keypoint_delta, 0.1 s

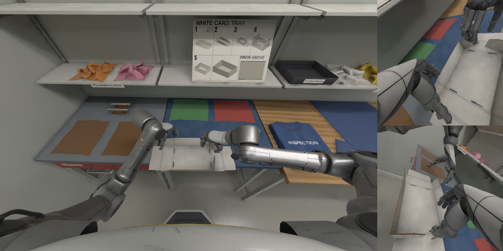R 112 590 337, -8 99 6, -85 -10 52, 58, tips 13 14 134, 25 88 136, 6 89 135, -11 89 132. L -107 598 382, -1 98 -19, -57 -17 -81, 104, tips 9 10 133, 25 -112 135, 7 -113 135, -11 -113 131. Base. Head 0 50. Camera 709, 0 77 64, 100 0 0

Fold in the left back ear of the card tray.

R491500505515497499497503483t500499500i500499500m500500500r500500500 L486498512517493483490502498t500499500i500499500m499500500r500500500 B500500500 E500500
